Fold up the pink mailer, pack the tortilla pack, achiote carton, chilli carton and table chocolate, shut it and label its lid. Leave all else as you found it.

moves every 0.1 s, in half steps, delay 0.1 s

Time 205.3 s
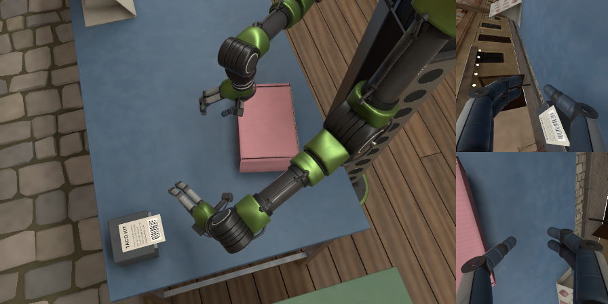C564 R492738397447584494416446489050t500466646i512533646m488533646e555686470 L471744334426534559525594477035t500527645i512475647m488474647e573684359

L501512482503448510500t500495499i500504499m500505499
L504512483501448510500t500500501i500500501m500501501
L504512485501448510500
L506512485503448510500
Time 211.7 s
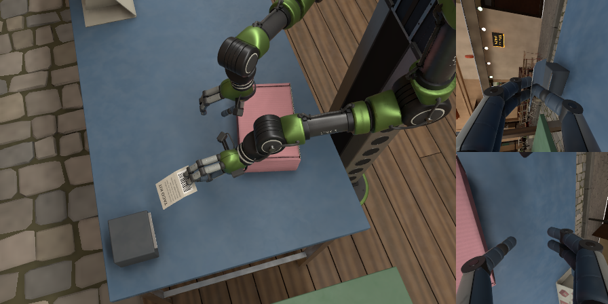C564 R492738397447584494416446489050t500466646i512533646m488533646e555686470 L480737347409518464517598507000t500507644i512493646m488494646e611684375

hold
L505500505
hold
hold
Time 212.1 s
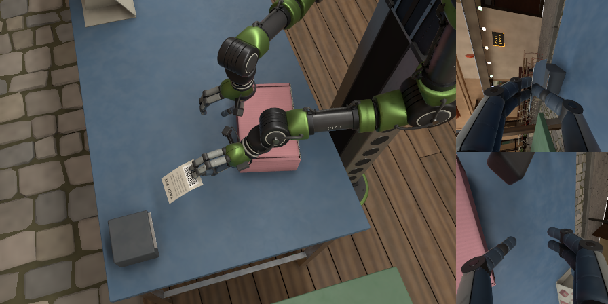C564 R492738397447585494416447489050t500466646i512533646m488533646e555686470 L482737349409518464516598507000t500507644i512493646m488494646e612684374

L502498502
hold
B497501496
Lt500494498i500506497 B487505485
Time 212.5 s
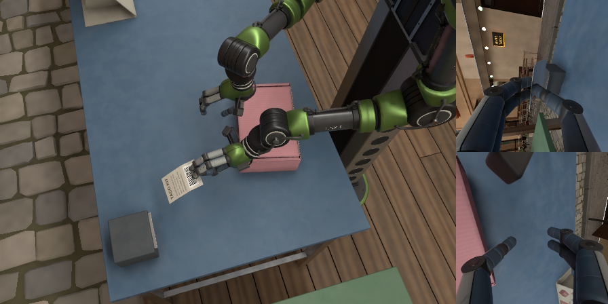C564 R492738397447585494416447490050t500466646i512533646m488533646e556686470 L482737349408518464517598507000t500507644i512493646m488494646e612684374

B475511470
B463516456
B454520445
B448523438
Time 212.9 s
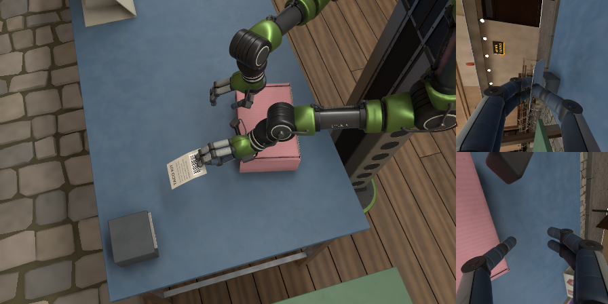C564 R504738408447585501415447500050t500466646i512533646m488533646e577686472 L488737362405518476517598504000t500507644i512494646m488494646e622684369

B445525435
B447524436
B452522441
B460518451
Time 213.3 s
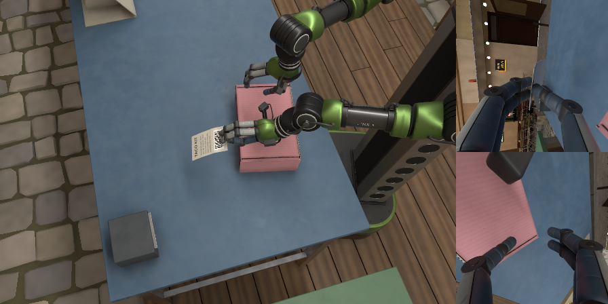C564 R527738420447584511417446516050t500466646i512533646m488533646e610686469 L503736378402517494517598501000t500507644i512494646m488494646e633684360

B470513463
B483507478
hold
hold
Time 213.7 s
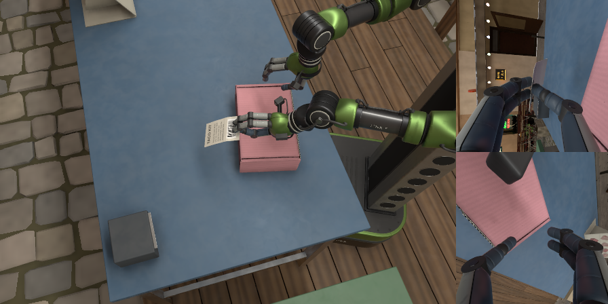C564 R536738423448584515419446522050t500466646i512533646m488533646e622686466 L508736383402517502517598500000t500507644i512494646m488494646e637684356

hold
hold
hold
hold
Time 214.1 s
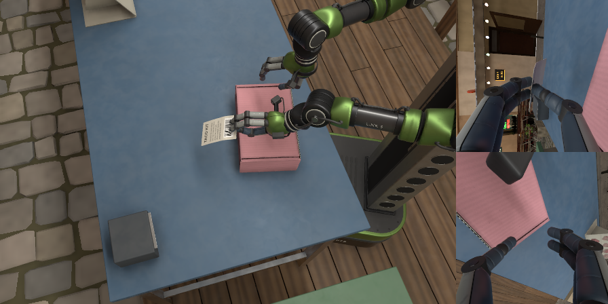C564 R534738424449585515418447522050t500466646i512533646m488533646e621686467 L507737384402518502518598500000t500507644i512494646m488494646e637684356

R496494503495514497500t500507500i500494500m500494500 L544490512500498512500
R483494509489528492500t500512500i500488500m500489500 L579488525499498520500
R474494514484540488500t500503499i500499500m500499500 L608492534499496522500
R472494514484544486500t500507498i500495499m500495499 L623496536501496520500
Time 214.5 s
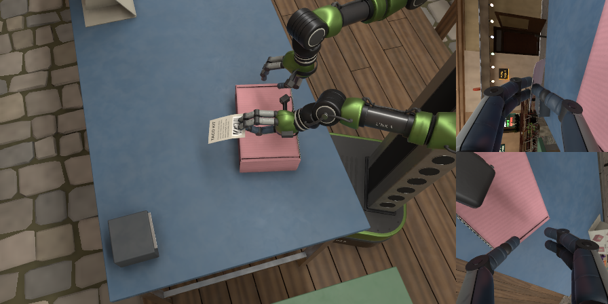C564 R533738425453587517420450534035t500474646i512525646m488526646e619686465 L516736386401511500511599499000t500507644i512494646m488493646e642682350

R469496511484544486500t500504500i500497500m500497500 L625504540502496512500m500507497
R469500507484544486500 L620510547503494504500
R466502505483544484500i500496501m500496501 L599508564502492490500
R466506503483544484500t500505498i500496499m500496499 L573506580501490480500
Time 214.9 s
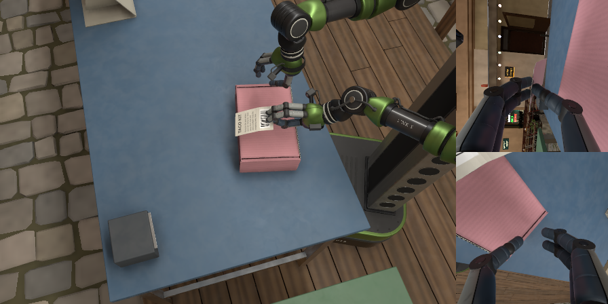C564 R528738426465592519428461557028t500478646i512523647m488523646e612684464 L535737393400508497508600500000t500507644i512494646m488494646e639679335

R465510499483544482500t500513495i500490497m500490497 L545504568501492480500
R465514497483544482500t500499500i500499500m500499500 L523504545
R467518493483544482500i500502501
R470520488485544482500t500493503 L505500507
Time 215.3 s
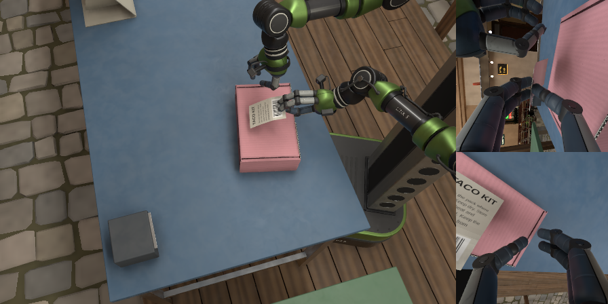C564 R522740426479596517441473576021t500481644i512519646m488519646e604682462 L540738402402516494516599501000t500507644i512494646m488494646e632681335

R473524482487544480500
R474526478487542480500
R481520483490530485500
hold
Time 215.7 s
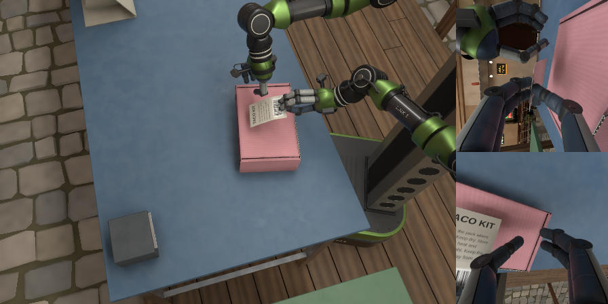C564 R518744422493599514457484589025t500478646i512520646m488520646e596679460 L541738402402517494517599501000t500507644i512494646m488494646e632681335

hold
hold
hold
hold
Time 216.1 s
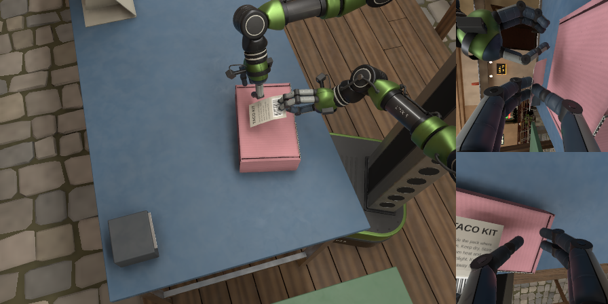C564 R518745422494599513460486590025t500478646i512520646m488520646e595678460 L541738402402517494517599501000t500507644i512494646m488494646e632681335

L500522502499498496500t500491496i500508497m500508496
L498544502500498490500t500485492i500513494m500514493
L501552504501498482500t500481490i500516492m500516492
R503500493 L504546501502500473500m500516492
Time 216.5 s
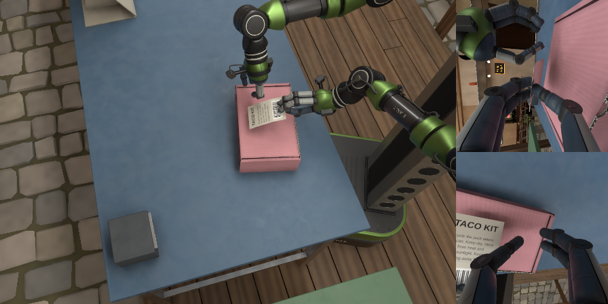C564 R518745422494599513460486590025t500478646i512520646m488520646e595678460 L540743402403521493521598502000t500506644i512494646m488494646e631682337

R508506458 L508536501503500465500i500516492
R512512415 L508530501503500463500
R512518391 L509524503502500461500
R512524389 L509518503503500463500
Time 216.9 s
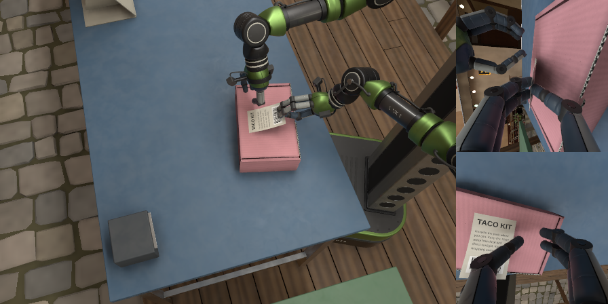C564 R519747412494599513460486590025t500478646i512521646m488520646e593677456 L541749402408539493539592503000t500506644i512494646m488494646e633682340

R508530422 L506512501502500473500
R506534457
R504532485 L504502501
R504528497
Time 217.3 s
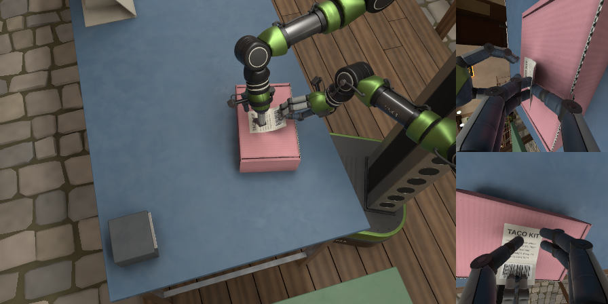C564 R519752402495599513460486590025t500478646i512521646m488520646e590674450 L542751402413550493549587504000t500506644i512494646m488494646e634682341

R502526502
R502522502
R502518502
hold
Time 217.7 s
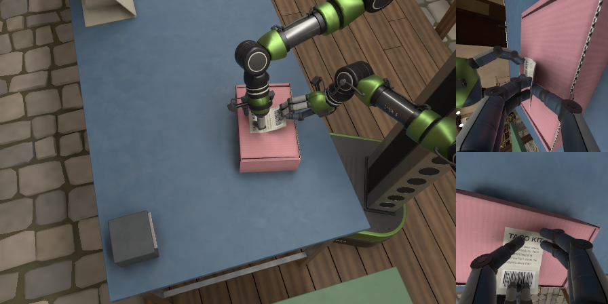C564 R520755401494599512460486590023t500480645i512521646m488520646e589673450 L542751402413550493549587504000t500506644i512494646m488494646e634682342

Rt500497501
hold
Rt500495502
Rt500494502
Rt500494503 Lt500487493i500513494m500512494
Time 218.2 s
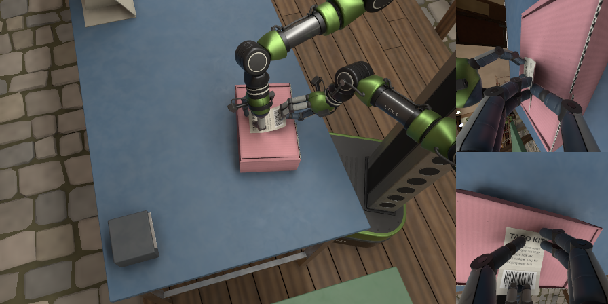C564 R520755401494599512459487590023t500481644i512521646m488520646e588673450 L542751402413550493549587504000t500506644i512494646m488494646e634682342

Rt500493503 Lt500495498i500504498m500504498
Lt500501500i500499500m500499500
Rt500492503 Lt500502500i500498500m500498500
Lt500503500i500497500m500497500
Rt500491503 Lt500504500i500496500m500496500
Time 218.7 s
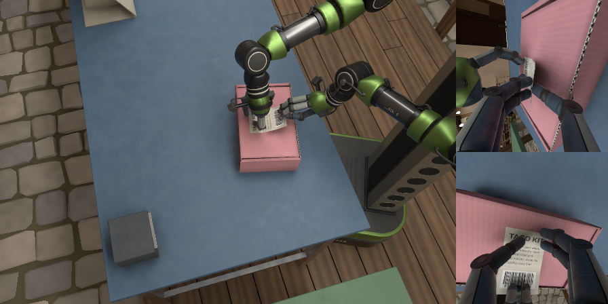C564 R520755402494599512459487590023t500480644i512521646m488520646e588673450 L542751402413550493549587504000t500508644i512492646m488493646e634682342

Lt500508500i500494500m500493500
Rt500491503 Lt500509501i500494501
Rt500490504 Lt500508501
Lt500506501
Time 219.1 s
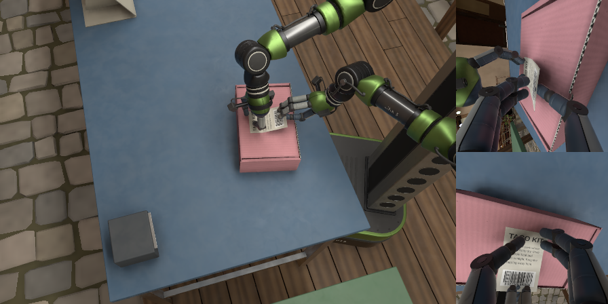C564 R519755402494599512459487590023t500480645i512521646m488520646e588673450 L542751402413550493549587504013t500517645i512486646m488486646e634682342

Rt500490504 Li500499500m500499501
Rt500489503 L502500502
Rt500489503 L506500501t500500501
L510500500t500499500
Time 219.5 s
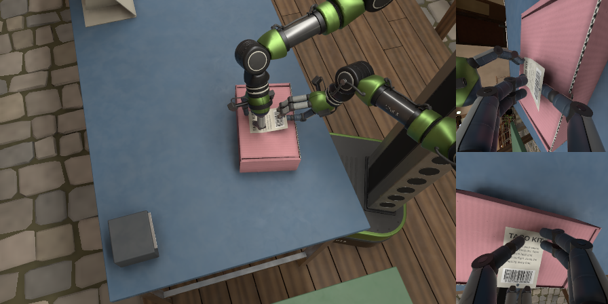C564 R519754402494599512459487590024t500480645i512521646m488520646e588673450 L542751403413550493549587504019t500521646i512485647m488485647e633682341

Rt500488503 L512500502t500498500
L514500502t500497499
L516500502t500496499
Rt500487503 L516498502
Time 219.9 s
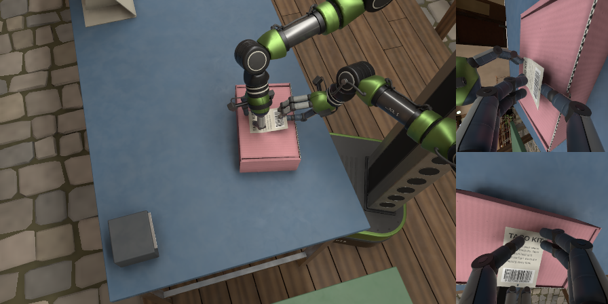C564 R519754402495599512459487590024t500480645i512521646m488520646e588673450 L543751403413549493549587504018t500520647i512485647m488485647e633682341

L520498501t500497499
Rt500487503 L533492501t500497498
Rt500487503 L547488503t500497498
L559480505t500497498
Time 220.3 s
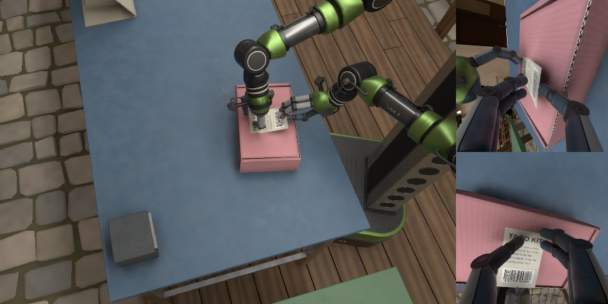C564 R519754401495599511459488590027t500476646i512521646m488520646e588673450 L546751403413549493549587504016t500518646i512485647m488485647e633682338

L561478505
Rt500492502 L549482503t500497498
Rt500494501
Rt500495501
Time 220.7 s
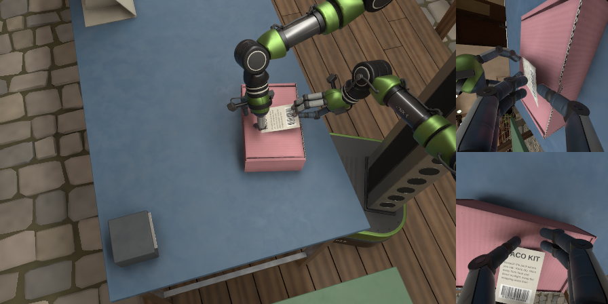C564 R519754401494599511459488591030t500473647i512521646m488520646e588673450 L554748403413549493549587504013t500515644i512485647m488485647e631680333

Rt500497501
Lt500501501
Rt500498501
Rt500499501 Lt500502501
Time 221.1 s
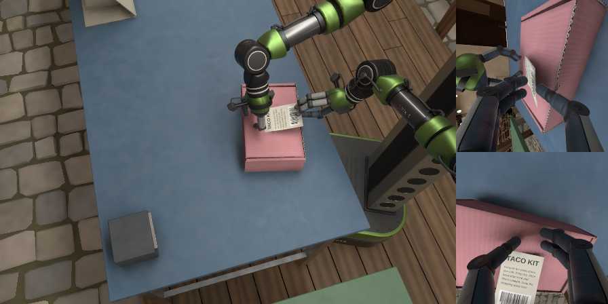C564 R519754401494599511459488591030t500473646i512521646m488520646e588673450 L555748403413550493549587504014t500515645i512485647m488485647e631680333

Rt500500501
Rt500501501 L498500502
L496502503t500501500
Rt500502501
